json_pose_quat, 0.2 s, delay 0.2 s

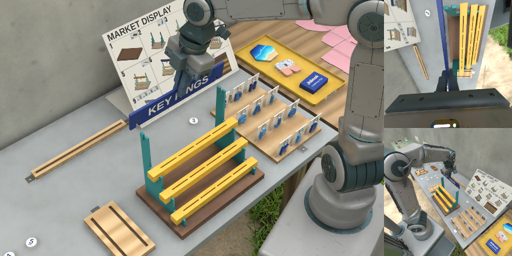R 476 72 1107, 18 18 -97, -95 27 -12, 5. Base. Camera -35 821 1895, 38 -59 -71, -84 -54 0
{"arm": {"position": [0.476, 0.072, 1.107], "rotation": [0.126, -0.603, 0.788, 0.018], "gripper": 0.005}, "base": [0.000, 0.000, 0.000]}

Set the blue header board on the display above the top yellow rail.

{"arm": {"position": [0.462, 0.068, 1.092], "rotation": [0.125, -0.603, 0.787, 0.020], "gripper": 0.000}}
